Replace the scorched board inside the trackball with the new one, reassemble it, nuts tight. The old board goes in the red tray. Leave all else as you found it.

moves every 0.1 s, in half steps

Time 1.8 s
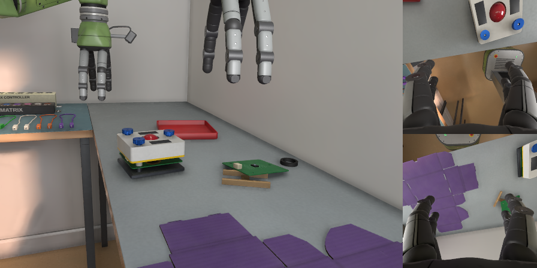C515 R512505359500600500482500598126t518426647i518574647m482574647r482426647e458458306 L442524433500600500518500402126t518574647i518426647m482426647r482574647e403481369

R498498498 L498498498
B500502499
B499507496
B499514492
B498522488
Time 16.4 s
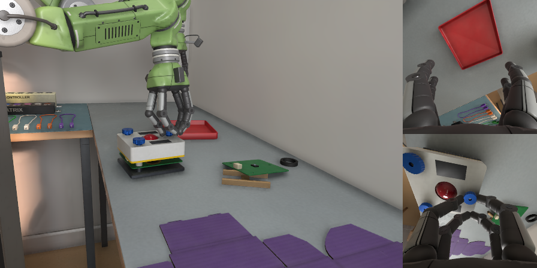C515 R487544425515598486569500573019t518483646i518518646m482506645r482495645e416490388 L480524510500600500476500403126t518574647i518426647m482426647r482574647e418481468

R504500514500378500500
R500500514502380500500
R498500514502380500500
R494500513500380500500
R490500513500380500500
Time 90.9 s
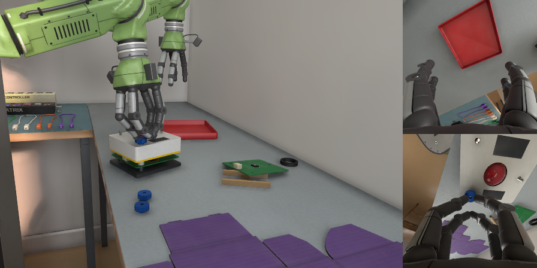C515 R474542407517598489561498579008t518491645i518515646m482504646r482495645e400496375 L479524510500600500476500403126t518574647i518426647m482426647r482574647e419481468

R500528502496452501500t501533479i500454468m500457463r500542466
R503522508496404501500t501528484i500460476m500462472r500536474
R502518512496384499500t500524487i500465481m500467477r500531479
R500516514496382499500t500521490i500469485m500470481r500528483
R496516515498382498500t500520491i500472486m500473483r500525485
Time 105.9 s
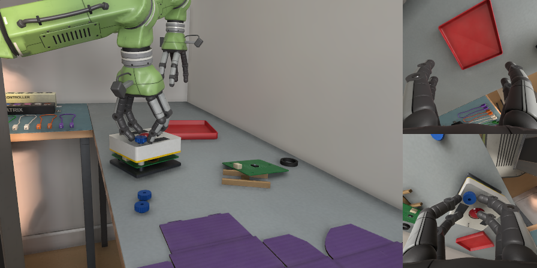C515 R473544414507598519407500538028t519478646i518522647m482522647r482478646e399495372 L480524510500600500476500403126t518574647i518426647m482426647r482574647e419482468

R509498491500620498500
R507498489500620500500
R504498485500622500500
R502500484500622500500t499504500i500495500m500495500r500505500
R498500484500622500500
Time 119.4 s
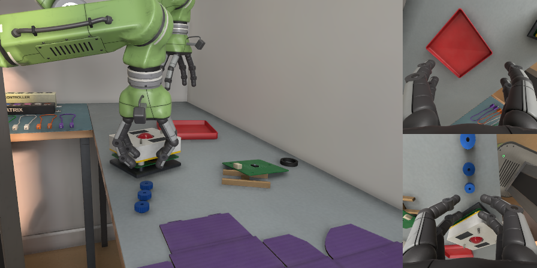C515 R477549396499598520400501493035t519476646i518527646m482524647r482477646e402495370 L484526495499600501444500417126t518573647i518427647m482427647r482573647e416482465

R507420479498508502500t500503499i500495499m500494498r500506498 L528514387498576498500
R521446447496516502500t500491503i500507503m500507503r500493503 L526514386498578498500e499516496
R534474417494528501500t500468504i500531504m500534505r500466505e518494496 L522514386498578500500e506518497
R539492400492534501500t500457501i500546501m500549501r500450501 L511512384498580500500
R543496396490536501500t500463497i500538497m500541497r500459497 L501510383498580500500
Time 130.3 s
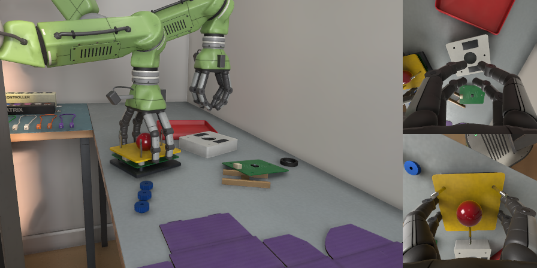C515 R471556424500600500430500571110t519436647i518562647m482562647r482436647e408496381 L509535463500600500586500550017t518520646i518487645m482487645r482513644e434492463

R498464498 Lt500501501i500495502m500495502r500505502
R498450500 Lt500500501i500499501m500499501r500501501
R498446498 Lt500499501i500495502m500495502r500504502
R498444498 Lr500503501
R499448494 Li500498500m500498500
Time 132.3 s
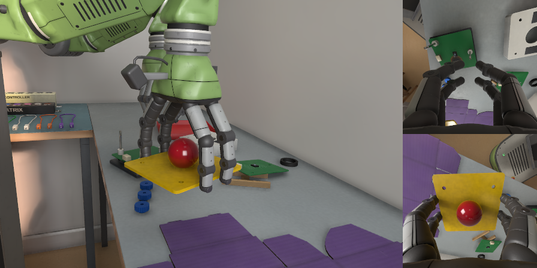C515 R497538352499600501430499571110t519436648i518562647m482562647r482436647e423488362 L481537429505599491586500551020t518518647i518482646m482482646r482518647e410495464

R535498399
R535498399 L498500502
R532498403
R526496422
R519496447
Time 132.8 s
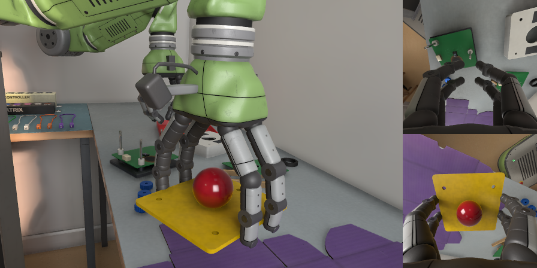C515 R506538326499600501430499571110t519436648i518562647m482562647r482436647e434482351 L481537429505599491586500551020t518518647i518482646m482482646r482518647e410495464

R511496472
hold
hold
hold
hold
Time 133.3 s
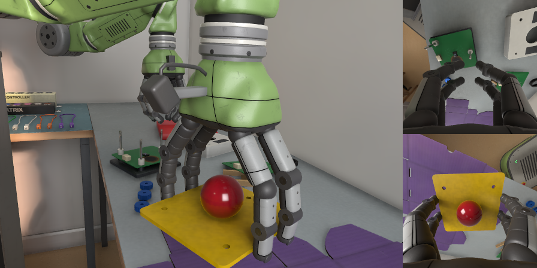C515 R508538323500600500430500571110t519436648i518562647m482562647r482436647e436480350 L481537429505599491586500550020t518518647i518482646m482482646r482518647e410495464

hold
R498498502
R499498504
hold
L498500502
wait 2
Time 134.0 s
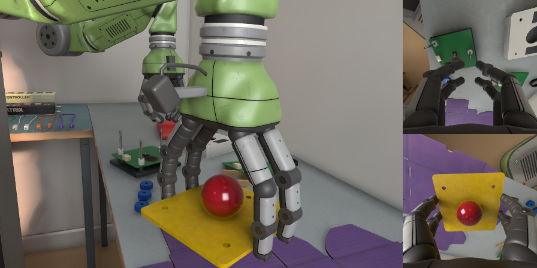C515 R508538323500600500430500571110t519436648i518562647m482562647r482436647e436480350 L481537429505599491586500551020t518518647i518482646m482482646r482518647e410495464

L498514500
L498530500
L498542500
L498544500
L498544500
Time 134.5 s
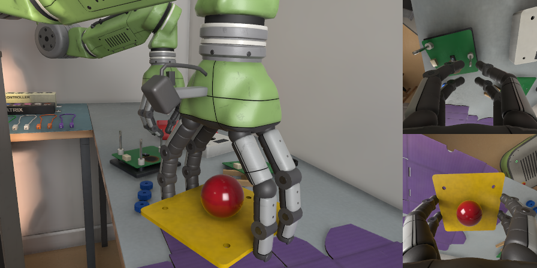C515 R508538323500600500430500571110t519436648i518562647m482562647r482436647e436480350 L481547428505600491586500550020t518518647i518482646m482482646r482518647e409497465

L498542502
L498538502
L498532500t500497500i500502500m500502500r500496500
L498522500t500495500i500505500m500504500r500494500
L498516502t500495500m500504500r500494500
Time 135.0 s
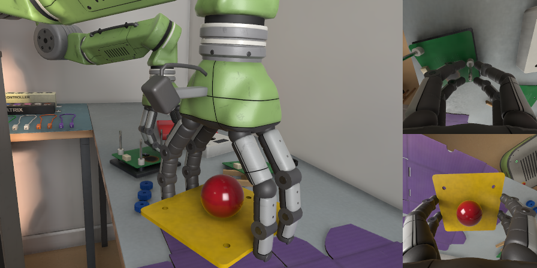C515 R508538323500600500430500571110t519436648i518562647m482562647r482436647e436480350 L481555429505600491586500550013t518514647i518485646m482485646r482514647e408498465

Lt500495500i500505500m500505500r500494499
L498502500t500495500i500502500m500505500r500494500
Lt500501500i500499500m500505500r500495500
Lt500501499m500505500r500495500
Lm500505500r500495500
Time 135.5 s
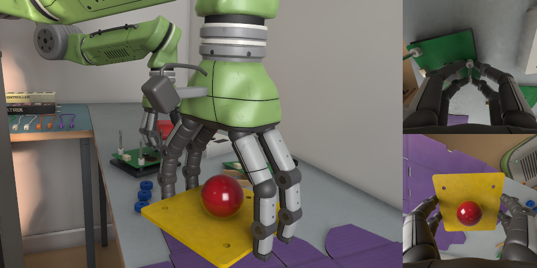C515 R508538323500600500430500571110t519436648i518562647m482562647r482436647e436480350 L482556429505599491586500550012t518513647i518485647m482491647r482507647e408498465

Lm500505500
Lt500497499i500504499m500503498r500496498
Lt500492497i500511496m500509495r500490494
Lt500488495i500516493m500515492r500484491
Rr500531502 Li500516493m500515492
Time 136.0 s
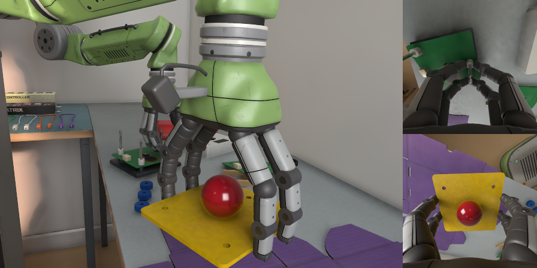C515 R508538323500600500430500571110t519436648i518562647m482562647r482436647e436480350 L482556428505599491586500550008t518512646i518488646m482493646r482504646e408498465

L498496502r500485492
L498480502
L498460500
L498448500
L498442500
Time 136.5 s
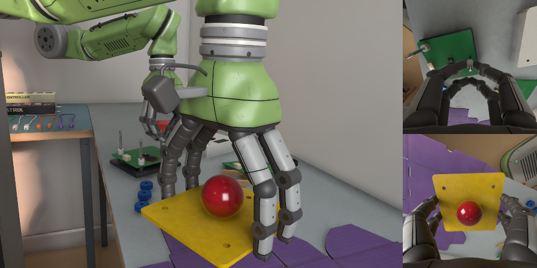C515 R508538323500600500430500571110t519436648i518562647m482562647r482436647e436480350 L481548429505599491586500550008t518512646i518488646m482494646r482504646e408497465

L498438502
L500438498
L508446485
L520458465
L535474441
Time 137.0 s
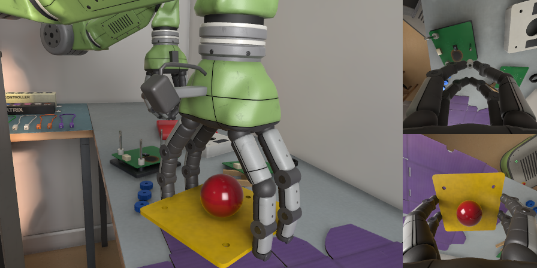C515 R508538323500600500430500571110t519436648i518562647m482562647r482436647e436480350 L484534423505599491586500551008t518512646i518488646m482494646r482504646e414495463

L548490419
L555496408
L555500408
L549514415
L543532426
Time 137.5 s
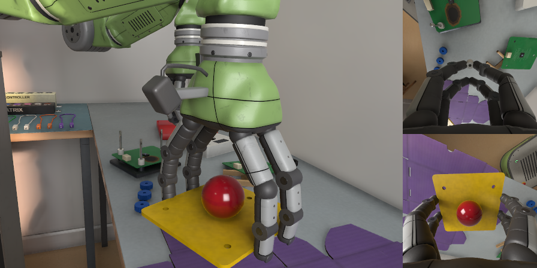C515 R508538323500600500430500571110t519436648i518562647m482562647r482436647e436480350 L499536400504600492586500551008t518512646i518488646m482494646r482504646e432491449

L528556450
L513576474
L503586494
L500584502
L499570504
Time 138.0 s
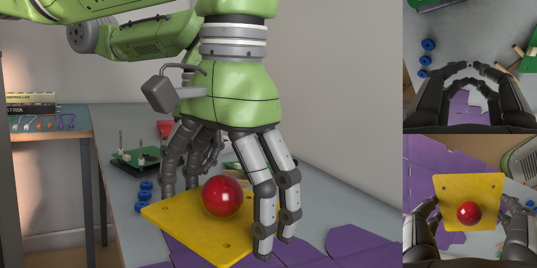C515 R508538323500600500430500571110t519436648i518562647m482562647r482436647e436480350 L502556394504600492586501550008t518512646i518488646m482494646r482504646e437492445

L499552506
L499532504
L498518502t500492497i500511496m500511495r500488495
L496510502t500497499i500504499m500504499r500496499
Lt500501500i500499500m500499500r500501500
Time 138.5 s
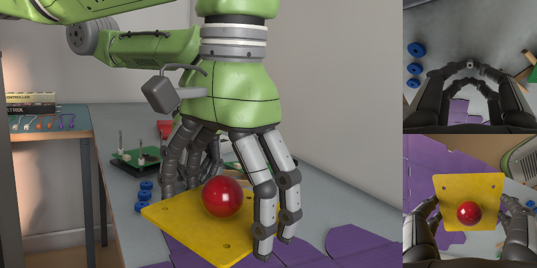C515 R508538323500600500430500571110t519436648i518562647m482562647r482436647e436480350 L502563395505600491586500550009t518512646i518487646m482493646r482505647e436493446

Lt500501500m500499500
Lt500502499i500499499m500498499r500502499
Lt500502500i500498500
Lt500505500i500495500m500494500r500506500
Lm500492501r500510501
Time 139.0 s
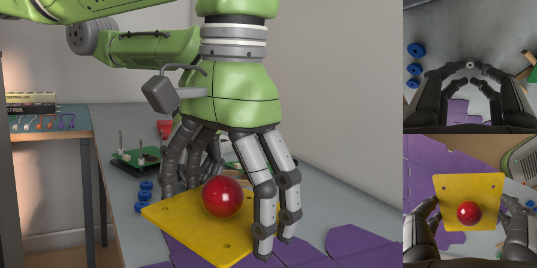C515 R508538323500600500430500571110t519436648i518562647m482562647r482436647e436480350 L502563395505599491586500550018t518517646i518483646m482488646r482510646e436493446

Lt500502501i500498501m500493501r500510501
hold
L498498502m500498500
hold
Lm500499500
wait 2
L498478502
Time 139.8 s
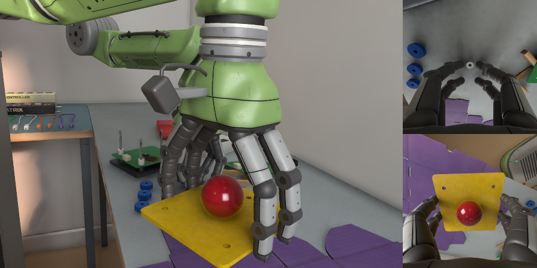C515 R508538323500600500430500571110t519436648i518562647m482562647r482436647e436480350 L502562395505599491586500551020t518518647i518482647m482482646r482518647e436493446

L498454502500498500500
L496430502500496500500
L495416505500492500500e500496500
L486412514500474500500e493498505
L473418526500450500500e483498510
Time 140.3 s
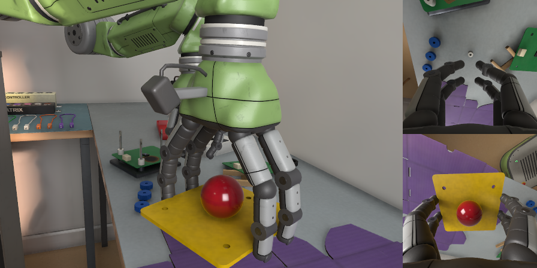C515 R508538323500600500430500571110t519436648i518562647m482562647r482436647e436481350 L500545396506599492581500558020t518518647i518482647m482482646r482518647e434493447

L458442538500424502500
L448470547500404502500
L438490554500394502500
L435498557500390502500
Rt500517502r500532502 L435502557500392502500
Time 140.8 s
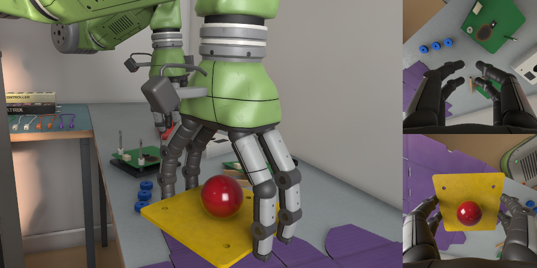C515 R508538323500600500430500571110t519436648i518562647m482562647r482436647e436480350 L487537408510599499510500600020t518518647i518482647m482482646r482518647e422493456

L433502557500392502500
L429502556500392500500
L424502554500392500500e449490543
L422502552500392502500
L424502548500394502500
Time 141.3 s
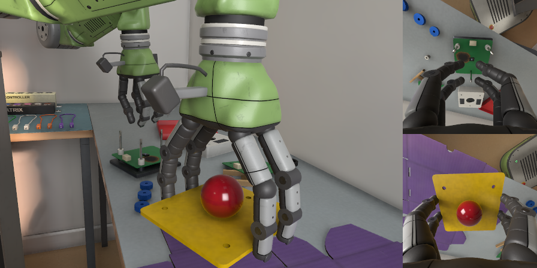C515 R508538323500600500430500571110t519436648i518562647m482562647r482436647e436480350 L468537423507599508422501563020t518518647i518482647m482482646r482518647e407490468

L435502541500410502500
L449502529500432502500
L470500516500462500500
L489500506500486500500
hold
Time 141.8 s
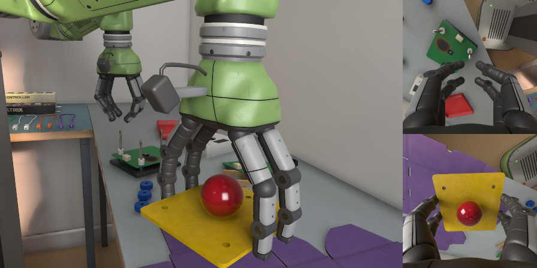C515 R508538323500600500430500571110t519436648i518562647m482562647r482436647e436480350 L457537430502600510401500516020t518518647i518482647m482482646r482518647e399485475

hold
hold
hold
L498514500
L498532500
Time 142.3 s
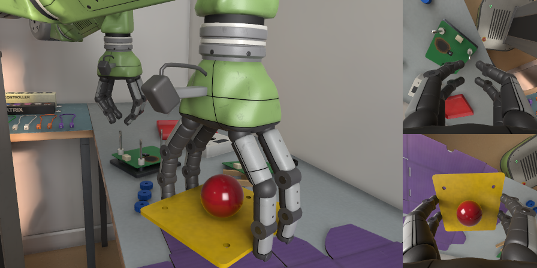C515 R508538323500600500430500571110t519436648i518562647m482562647r482436647e436480350 L457539429501600510401500516020t518518647i518482647m482482646r482518647e399486475

L500542500
L500544500
L498544502
L498544502
L498538500
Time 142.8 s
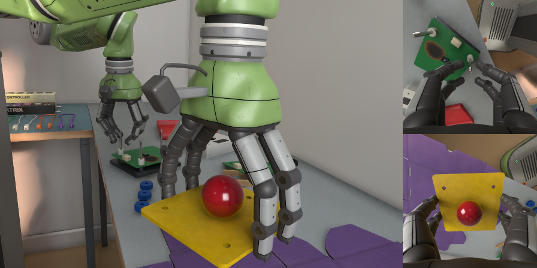C515 R508538323500600500430500571110t519436648i518562647m482562647r482436647e436480350 L457551429501599510401500516020t518518647i518482647m482482646r482518647e399489475

L498530500t500496500i500504500m500502501r500497500
L498522500t500494500i500506500m500505501r500494500
L498516502t500494500i500506500m500505500
L498508500t500494499i500506499m500507499r500494499
Lt500499499i500501499m500507499r500494499
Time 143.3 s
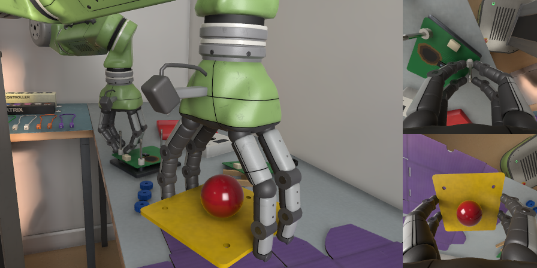C515 R508538323500600500430500571110t519436648i518562647m482562647r482436647e436480350 L457556429502599510401500516010t518512647i518487647m482488647r482511646e399490475

Lr500495500
Lm500505500r500496500
Lm500505500r500496500
Lt500497499i500505499m500503499r500497499
Lt500492497i500511496m500508495r500491495
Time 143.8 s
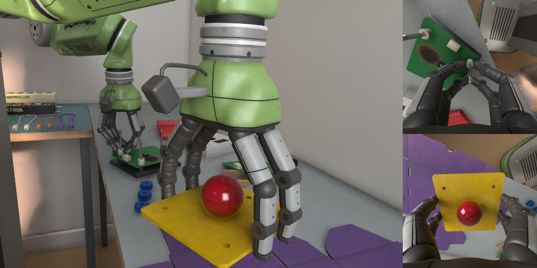C515 R508538323500600500430500571110t519436648i518562647m482562647r482436647e436480350 L457556429502600510401500516010t518513647i518487647m482494647r482507647e399490475

Lt500488495i500517493m500514492r500485492
hold
Lt500489495i500517493m500514493r500486493
L498496502
L498478502
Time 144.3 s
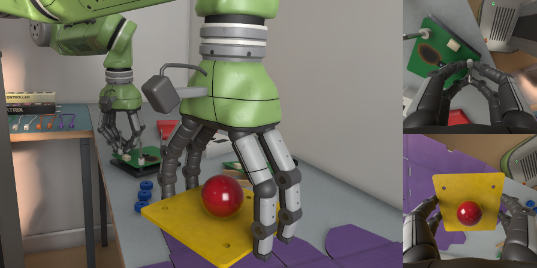C515 R508538323500600500430500571110t519436648i518562647m482562647r482436647e436480350 L457555430502599510401500516008t518511646i518488646m482495645r482506645e399490475

L498460500
L498444500
L498438500
L498436500e507490493
L504438498502504500500
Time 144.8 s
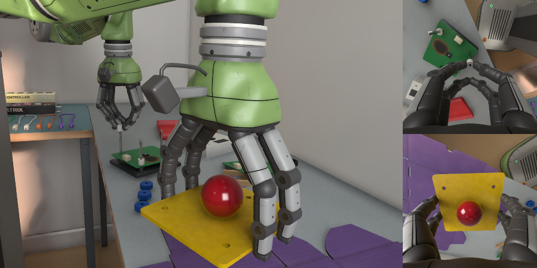C515 R508538323500600500430500571110t519436648i518562647m482562647r482436647e436480350 L457540429502600510401500517008t518511646i518488646m482495645r482506645e399487475

L524448487502530500500
L547462472500560502500
L567478455500586502500
L578492446500602500500
L583498441500610498500
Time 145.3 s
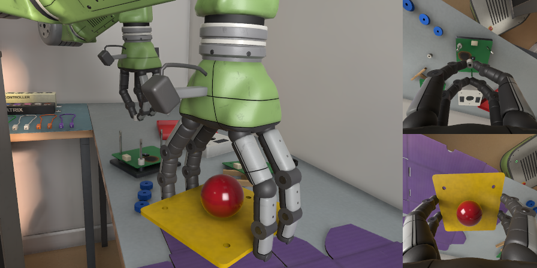C515 R508538323500600500430500571110t519436648i518562647m482562647r482436647e436480350 L473534419507600507435499576008t518511646i518488646m482495645r482506645e410489465

Re502496500 L579498439500612498500e565526445
L574498436500612498500
L572498436500612498500
L570498436500610498500
L566500437498610500500
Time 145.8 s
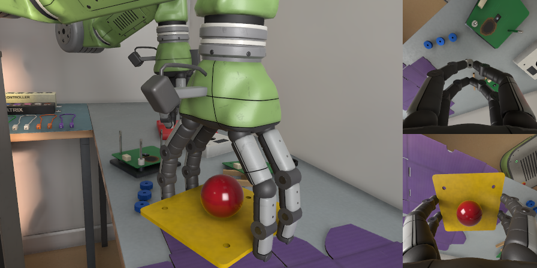C515 R508538323500600500430500571110t519436648i518562647m482562647r482436647e436480350 L493534401509600498530499595008t518511646i518488646m482495645r482506645e428492451

L562508437498612500500
L557520444498606498500
Ri500472502m500473502r500533502 L541548458498580498500
L523576477498548498500
L509590491500522498500
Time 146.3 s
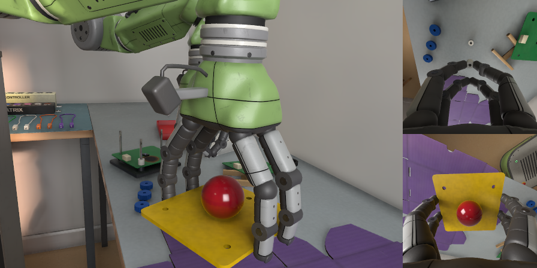C515 R508538323500600500430500571110t519436648i518562647m482562647r482436647e436480350 L505546389504600492585501552008t518511646i518488646m482495645r482506645e441490441

L500588500499508496500
L497574504
L495558505
L496538502
L496522502t500492497i500513495m500511495r500489495
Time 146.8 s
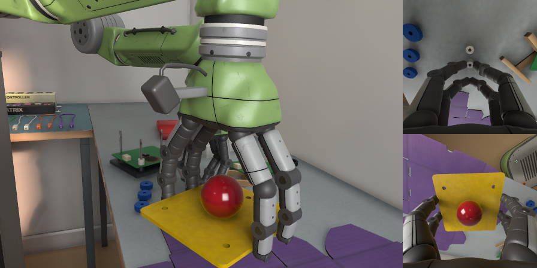C515 R508538323500600500430500571110t519436648i518562647m482562647r482436647e436480350 L505561389505600492586500550008t518512646i518488646m482495645r482506645e440492441

L496510502t500497499i500504499m500504499r500496499
Lt500501500i500499500m500499500r500501500
L498500502t500501500i500499500m500499500r500501500
Lt500502499i500499499m500498499r500502499
Lt500502500i500498500m500498500r500502500
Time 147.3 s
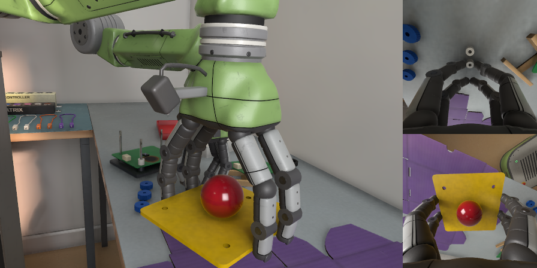C515 R508538323500600500430500571110t519436648i518562647m482562647r482436647e436480350 L505562389506599492586499551013t518514646i518486647m482492646r482508646e440492442

Lt500505500i500495500m500493500r500507500
Lm500491501r500509501
L498482502t500502500i500498500
L498458502m500495501
L496434502r500502500
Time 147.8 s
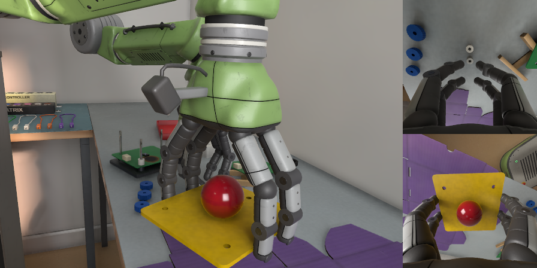C515 R508538323500600500430500571110t519436648i518562647m482562647r482436647e436480350 L505557390506599491586499551020t518518646i518482647m482483647r482517647e440492442

L494418503
L481410509r500501500
L464412519500498502500
L440438534
L415468547500496502500
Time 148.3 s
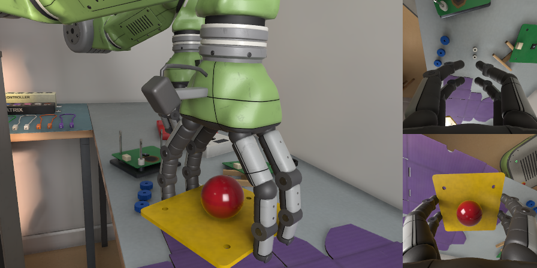C515 R508538323500600500430500571110t519436648i518562647m482562647r482436647e436480350 L496537394506599491586499552020t518518646i518482647m482482647r482518646e434492446

L400492553500496502500
Re504496499 L398502554500496502500e423522558
L413504548
L436504537500498502500
L462502521
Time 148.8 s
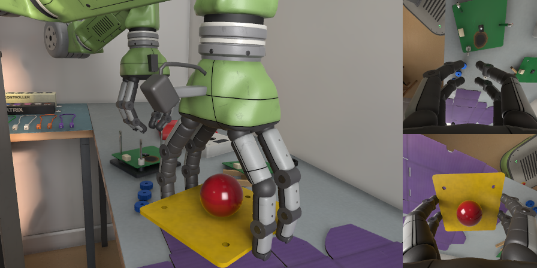C515 R508538323500600500430500571110t519436648i518562647m482562647r482436647e436480350 L474537406506599491584500554020t518518646i518482647m482482647r482518646e416496460

L483502508
hold
hold
hold
hold
L498516502
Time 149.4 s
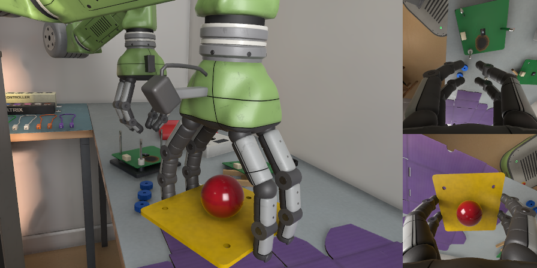C515 R508538323500600500430500571110t519436648i518562647m482562647r482436647e436480350 L473537406506599491584500554020t518518646i518482647m482482647r482518646e414496461

L498532500
L498542500
L498542500
L498544502
L498544502
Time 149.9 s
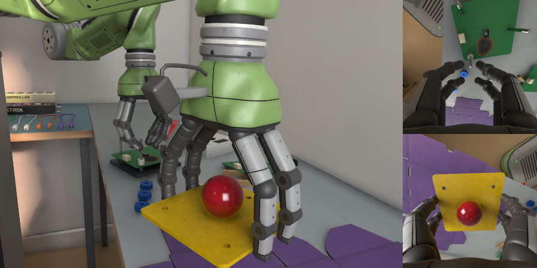C515 R508538323500600500430500571110t519436648i518562647m482562647r482436647e436480350 L473548406505599491584500554020t518518646i518482647m482482647r482518646e413498462

L498538500
L498530500t500498500i500503500m500503500r500498500
L498522500t500495500i500505500m500506500r500495500
L498516502i500505500
L498508502t500495500i500506500m500506500r500495500
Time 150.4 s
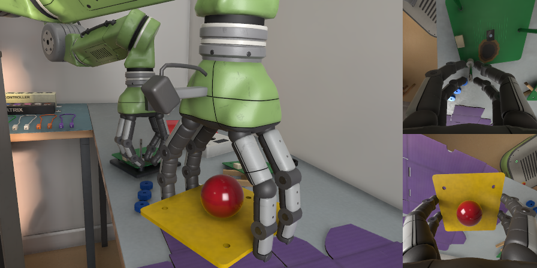C515 R508538323500600500430500571110t519436648i518562647m482562647r482436647e436480350 L473556406506599491584500554012t518514646i518486647m482487647r482514647e412499463

Lt500498500i500506500m500506500r500495500
Lt500501500i500501500m500506500r500495500
Li500500499m500506500r500495500
Lr500495500
Lt500498499i500503499m500502499r500499499
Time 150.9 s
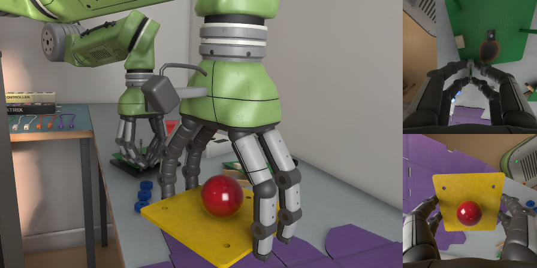C515 R508538323500600500430500571110t519436648i518562647m482562647r482436647e436480350 L473556406506599491584500554012t518515647i518487647m482494647r482508647e412499463

Lt500494498i500510497m500508496r500493497
Lt500490496i500516494m500514492r500487493
Lt500488495i500518492m500516491r500484492
hold
L498496502t500488495
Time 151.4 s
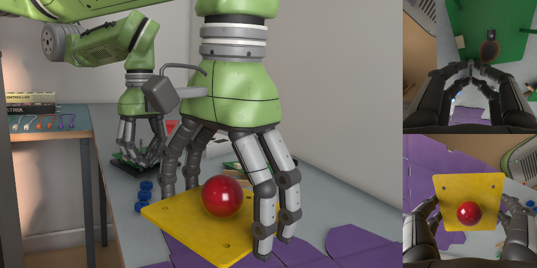C515 R508538323500600500430500571110t519436648i518562647m482562647r482436647e436480350 L473556406506599491584500554008t518513646i518489646m482496646r482507646e412499463

L498480502
L498460500
L498444500
L498438502
L498438502
